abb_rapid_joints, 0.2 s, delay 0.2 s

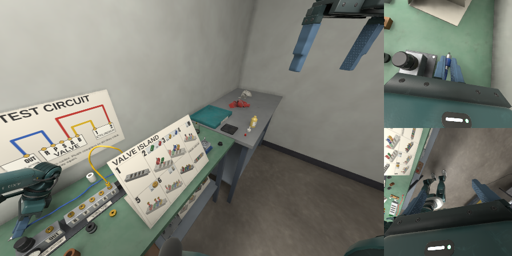R joints -11 139 39 86 -41 109 -154, 366 -311 1400, 0 0 -100, 0 -100 0, 110. L joints 81 55 -123 63 -96 92 143, 364 560 896, -56 41 -72, 70 70 -14, 14. Torso joints 489. Base. Camera 117 -11 1436, 83 -11 -55, -13 -99 0
T_ROB_R: MoveAbsJ [-10.6,138.9,38.9,85.6,-40.7,108.5,-153.6], vmax, fine, tool0;
T_ROB_R: g_MoveTo 110.0;
T_ROB_L: MoveAbsJ [81.3,54.8,-122.9,62.9,-96.2,91.8,143.2], vmax, fine, tool0;
T_ROB_L: g_MoveTo 13.6;
Set_torso [488.7];
Set_base [0.0,0.0,0.0];

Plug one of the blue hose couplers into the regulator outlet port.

T_ROB_L: MoveAbsJ [87.8,64.4,-116.4,72.7,-86.8,95.3,121.1], vmax, fine, tool0;
T_ROB_L: g_MoveTo 0.3;
Set_base [0.3,-0.1,0.0];
